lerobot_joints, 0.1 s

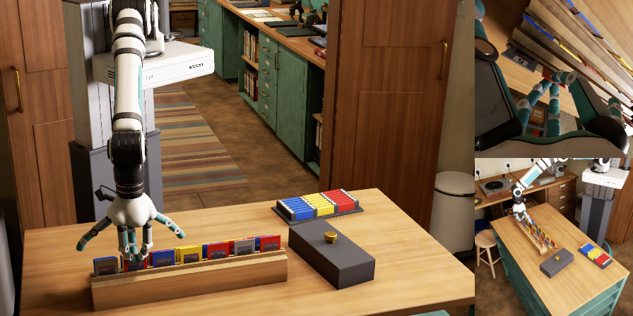R joints 40 72 55 0 53 -82, 592 -449 115, 0 0 -100, 74 67 0, 148, tips 0 -119 127, 7 -2 145, 69 95 129, -6 9 147, -10 -4 147. Torso joints 860. Base. Camera 1633 -1193 858, -65 66 -38, 72 70 0
{"j1.pos": 40.2, "j2.pos": 71.9, "j3.pos": 55.0, "j4.pos": 0.1, "j5.pos": 53.0, "j6.pos": -82.4, "grip.pos": 94, "thumb_x.pos": 0.0, "thumb_y.pos": -118.7, "thumb_z.pos": 127.0, "index_x.pos": 7.3, "index_y.pos": -2.5, "index_z.pos": 145.5, "middle_x.pos": 68.9, "middle_y.pos": 94.6, "middle_z.pos": 129.4, "ring_x.pos": -5.5, "ring_y.pos": 9.0, "ring_z.pos": 147.2, "little_x.pos": -9.7, "little_y.pos": -3.7, "little_z.pos": 146.8, "t1.pos": 859.8, "forward.pos": 0.0, "left.pos": 0.0, "turn_left.pos": 0.0}

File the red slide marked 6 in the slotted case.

{"j1.pos": 40.2, "j2.pos": 71.9, "j3.pos": 55.0, "j4.pos": 0.1, "j5.pos": 53.0, "j6.pos": -82.4, "grip.pos": 91, "thumb_x.pos": 0.0, "thumb_y.pos": -118.9, "thumb_z.pos": 126.8, "index_x.pos": 1.6, "index_y.pos": -0.4, "index_z.pos": 141.5, "middle_x.pos": 69.2, "middle_y.pos": 94.8, "middle_z.pos": 129.1, "ring_x.pos": -2.5, "ring_y.pos": 3.0, "ring_z.pos": 143.2, "little_x.pos": -3.7, "little_y.pos": -0.7, "little_z.pos": 142.8, "t1.pos": 859.8, "forward.pos": 0.0, "left.pos": 0.0, "turn_left.pos": 0.0}
